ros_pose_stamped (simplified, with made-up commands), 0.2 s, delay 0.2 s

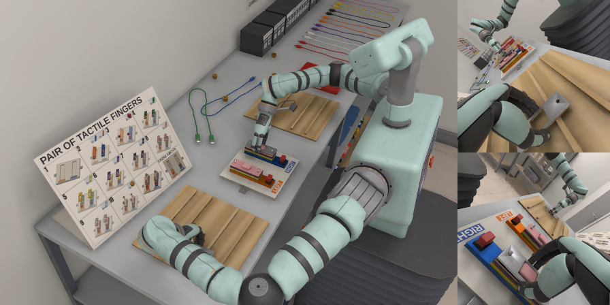R 435 -49 907, -1 3 -100, -1 100 3, 29, tips 13 19 104, 18 60 105, 4 61 105. L 416 388 872, -12 -5 -99, -4 100 -4, 29, tips 13 -19 104, 18 -61 105, 3 -61 105. Base. Camera 15 927 1847, 36 -64 -68, -87 -50 1
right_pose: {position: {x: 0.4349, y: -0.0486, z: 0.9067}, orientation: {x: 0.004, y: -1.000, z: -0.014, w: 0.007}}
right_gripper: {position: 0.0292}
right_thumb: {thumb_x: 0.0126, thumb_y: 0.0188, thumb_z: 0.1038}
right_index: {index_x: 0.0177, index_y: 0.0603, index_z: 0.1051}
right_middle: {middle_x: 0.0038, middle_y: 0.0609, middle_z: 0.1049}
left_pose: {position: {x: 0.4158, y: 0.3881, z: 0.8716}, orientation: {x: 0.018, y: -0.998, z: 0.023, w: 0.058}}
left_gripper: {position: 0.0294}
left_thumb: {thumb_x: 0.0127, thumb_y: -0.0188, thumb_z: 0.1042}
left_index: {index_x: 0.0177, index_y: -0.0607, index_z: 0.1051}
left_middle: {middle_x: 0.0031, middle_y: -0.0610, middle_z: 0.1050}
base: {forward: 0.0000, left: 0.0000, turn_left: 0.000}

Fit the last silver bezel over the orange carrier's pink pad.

right_pose: {position: {x: 0.4342, y: -0.0485, z: 0.9052}, orientation: {x: 0.005, y: -1.000, z: -0.014, w: 0.007}}
right_gripper: {position: 0.0147}
right_thumb: {thumb_x: 0.0133, thumb_y: 0.0326, thumb_z: 0.1002}
right_index: {index_x: 0.0173, index_y: 0.0508, index_z: 0.1031}
right_middle: {middle_x: 0.0038, middle_y: 0.0566, middle_z: 0.1037}
left_pose: {position: {x: 0.4157, y: 0.3883, z: 0.8771}, orientation: {x: 0.018, y: -0.998, z: 0.023, w: 0.058}}
left_gripper: {position: 0.0144}
left_thumb: {thumb_x: 0.0134, thumb_y: -0.0324, thumb_z: 0.1010}
left_index: {index_x: 0.0176, index_y: -0.0507, index_z: 0.1031}
left_middle: {middle_x: 0.0032, middle_y: -0.0540, middle_z: 0.1040}
